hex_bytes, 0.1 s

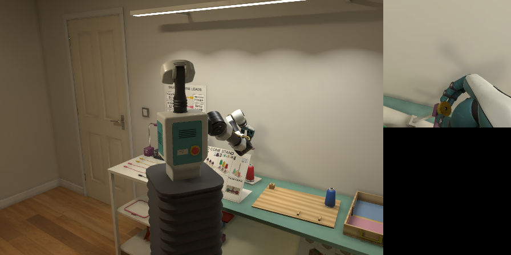R 371 643 2026, -1 100 0, 79 1 61, 20, tips 16 28 124, 24 62 125, 6 63 125, -9 41 58, -21 40 52. Base. Camera 912, 0 26 97, 100 2 0

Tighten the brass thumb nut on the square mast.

8038088027E87FFA36F078008008008008008008008008007F48097FA7FB80D7F7800800800
